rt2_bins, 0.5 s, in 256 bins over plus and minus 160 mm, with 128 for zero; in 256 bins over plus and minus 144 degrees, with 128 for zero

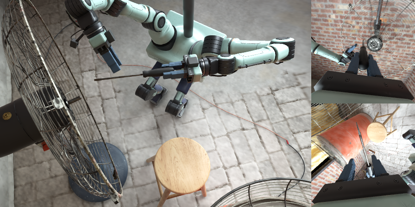R 410 -43 1020, 23 68 -69, -63 -44 -64, 50. L 319 105 978, 63 -77 0, 77 63 11, 26. Camera 762 321 1775, -36 -21 -91, -51 86 1

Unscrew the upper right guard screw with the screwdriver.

0 158 108 142 132 115 116 120 136 118 145 136 120 138 254
